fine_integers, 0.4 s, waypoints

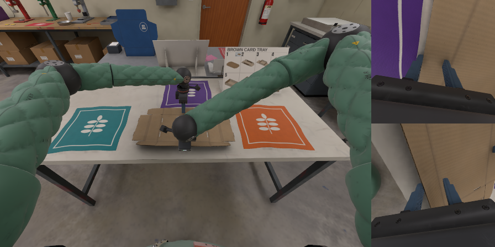R 555 3 51, 43 1 -90, 90 -2 43, 42. L 837 12 16, -7 0 -100, -100 1 7, 43. Base. Head 0 45. Camera 146 0 587, 70 0 -71, 0 -100 0
55511,291,5080,20016,19607,4573,4233,83662,1172,1614,21714,-22001,-657,4259,0,0,0,-12,7838

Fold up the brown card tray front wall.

56758,277,5825,19722,19304,5022,3994,83264,1012,1531,21578,-21928,-894,3963,15,-10,-2,-16,7818
